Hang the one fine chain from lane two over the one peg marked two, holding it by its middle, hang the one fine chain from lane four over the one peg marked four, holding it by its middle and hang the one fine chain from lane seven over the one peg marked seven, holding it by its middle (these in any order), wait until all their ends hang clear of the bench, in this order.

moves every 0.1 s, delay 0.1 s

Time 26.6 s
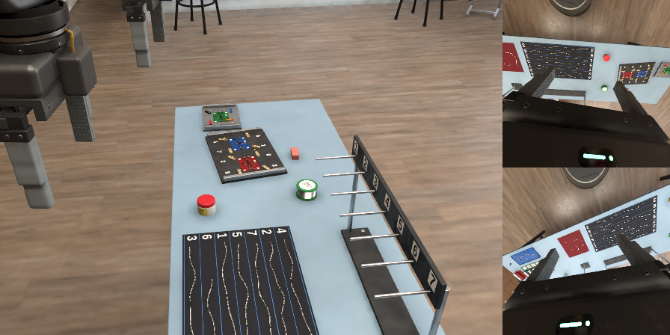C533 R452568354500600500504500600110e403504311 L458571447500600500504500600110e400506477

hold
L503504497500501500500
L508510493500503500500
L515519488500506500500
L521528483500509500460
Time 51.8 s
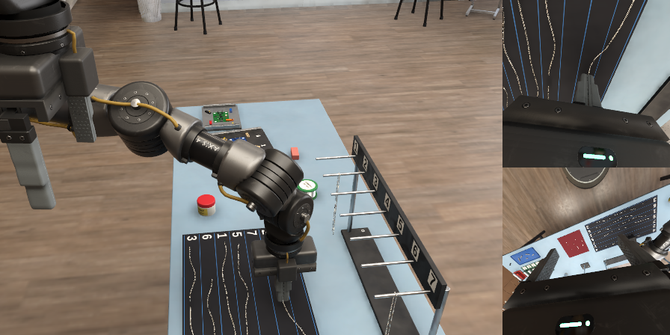C533 R453568354500600500504500600110e402505312 L513678411501600500599499512000e455593429

L501447500500505489500
L501446500500506486500e498452543
L501451500500506486500
L500456499500505487500
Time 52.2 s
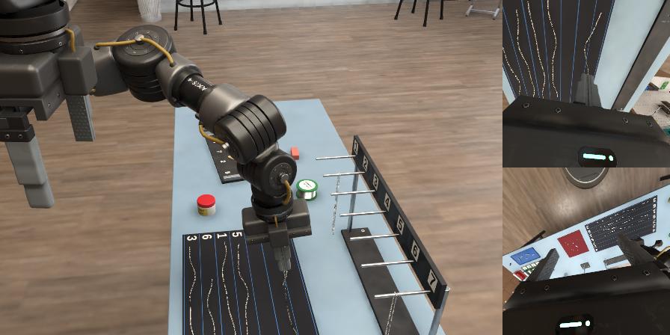C533 R452568354500600500504500600110e403505311 L513657411519598500598481505000e456576447

L501463499500504489500
L502464500501504490500
L503465500501504491500
L506463500500504492500
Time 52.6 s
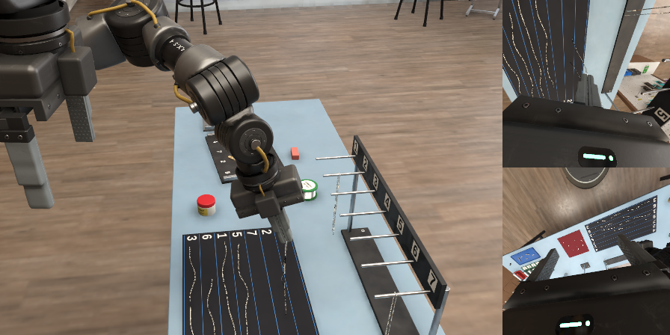C533 R452568354500600500504500600110e403504311 L514641411534594499594466498000e453564457

L510461499500503493500
L517467499500502495500e495482494
L524482499e499491484
L527495499
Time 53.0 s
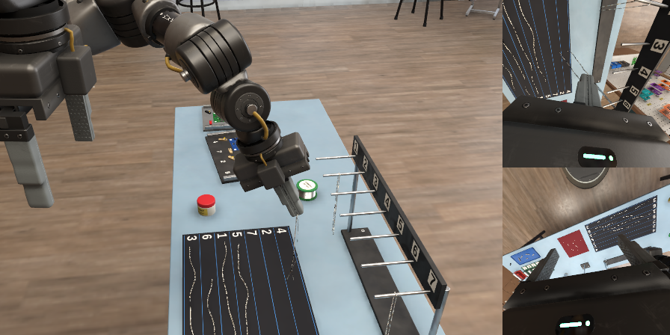C533 R452568354500600500504500600110e403504311 L519627411542591497590458495000e450556458

L525502500
L519504501
L513503502
L506502500
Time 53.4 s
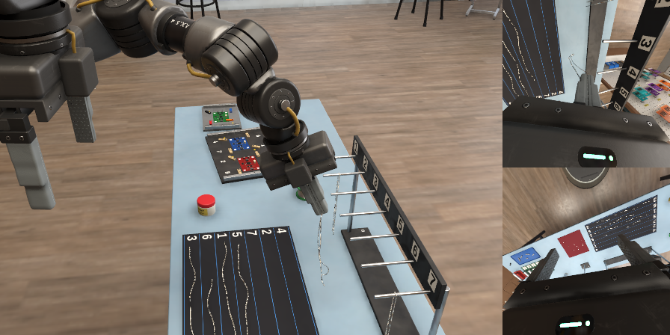C533 R453568354500600500504500600110e403504311 L529627411542591498591458495000e452557451

L502501500
L501500500
hold
hold
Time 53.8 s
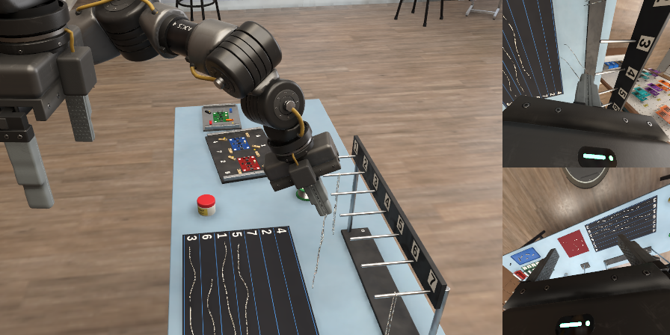C533 R452568354500600500504500600110e403504311 L530627411542591498591458495000e452558449

hold
hold
hold
L505500500
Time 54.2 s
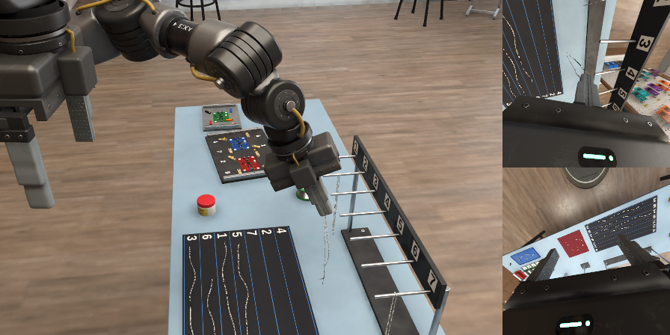C533 R452568354500600500504500600110e403504311 L530627411542591498591458495000e452558449

L511500501
L516500502
L518500502
L520501502
